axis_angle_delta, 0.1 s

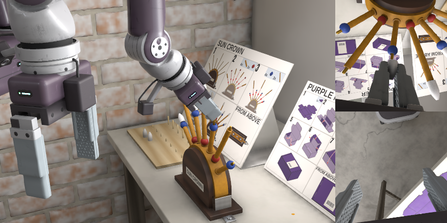R 334 -105 1074, 0 0 -100, 0 100 0, 94. L 380 339 995, 32 61 -73, -64 71 31, 13. Base. Camera 653 -516 1317, -37 86 -34, 92 38 -5

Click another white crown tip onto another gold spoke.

right position: 0.0 0.1 0.0
left position: 1.0 0.8 -0.3; rotation: -0.09 0.03 -1.00 0.2; gripper: 0.7
base: 0.0 0.0 0.0
